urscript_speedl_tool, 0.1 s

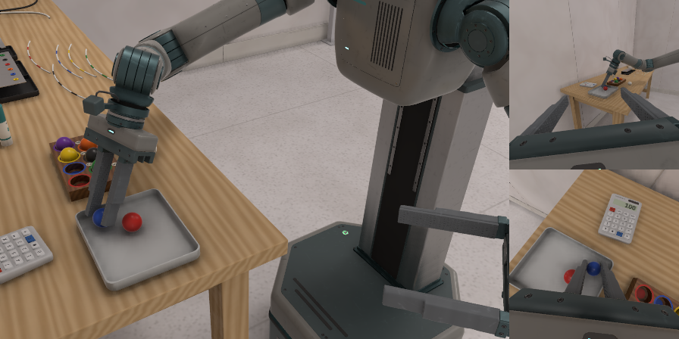R -265 575 696, -29 88 -37, -79 0 62, 33. L 184 436 457, -94 7 34, 33 -8 94, 128. Camera 608, 1 57 82, 100 -1 0

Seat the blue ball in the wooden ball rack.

speedl(in_tool([0.042, 0.050, -0.122, 0.03, 0.00, -0.03]), a=5) # right
rq_move(208) # right
speedl(in_tool([0.000, 0.000, 0.000, 0.00, 0.00, 0.00]), a=5) # left
rq_move(0) # left
